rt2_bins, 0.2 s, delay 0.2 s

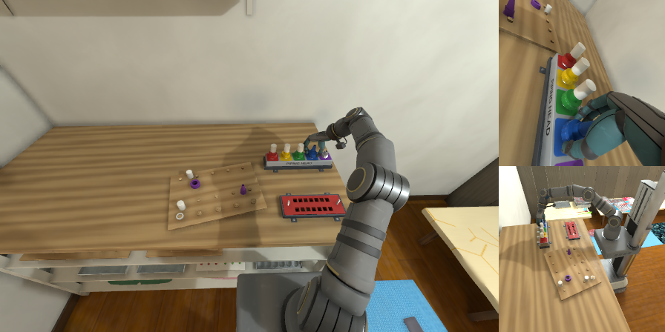R 597 -124 66, 0 -1 -100, 61 79 -1, 31, tips 14 15 105, 20 58 106, 5 59 105. Base. Camera 21 156 583, 70 -2 -72, -3 -100 0

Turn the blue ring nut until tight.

0 128 128 128 128 128 128 214 129 138 126 127 123 127 128 126 127 128 128 128
